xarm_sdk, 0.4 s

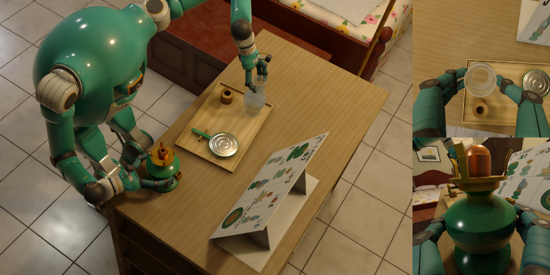R 413 -165 877, 44 89 -6, 90 -44 1, 108, tips 0 -64 146, 12 61 147, -12 60 148. L 509 292 962, 42 5 -91, 11 -99 -1, 46, tips 0 31 145, 12 -31 146, -12 -32 146. Base. Camera 952 -858 2282, -28 51 -81, 82 56 7
right.set_servo_cartesian([412.9, -165.2, 877.0, 174.6, -86.3, 69.0])
right.set_gripper_position(728)
right.move_thumb(0.0, -64.4, 145.8)
right.move_index(11.5, 61.0, 147.3)
right.move_middle(-11.5, 60.5, 147.6)
left.set_servo_cartesian([508.7, 292.0, 961.8, -179.6, -24.8, 6.2])
left.set_gripper_position(311)
left.move_thumb(0.0, 31.4, 145.1)
left.move_index(11.5, -31.2, 146.2)
left.move_middle(-11.5, -32.3, 146.2)
base.move(0.0, 0.0, 0.0)

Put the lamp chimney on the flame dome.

right.set_servo_cartesian([412.9, -165.4, 877.7, 179.4, -86.3, 64.3])
right.set_gripper_position(627)
right.move_thumb(0.0, -41.7, 147.8)
right.move_index(11.5, 42.8, 148.7)
right.move_middle(-11.5, 44.2, 149.5)
left.set_servo_cartesian([508.5, 291.6, 980.1, -179.5, -24.7, 5.7])
left.set_gripper_position(202)
left.move_thumb(0.0, 13.8, 140.8)
left.move_index(11.5, -16.9, 143.0)
left.move_middle(-11.5, -16.5, 143.1)
base.move(0.0, 0.2, 0.0)
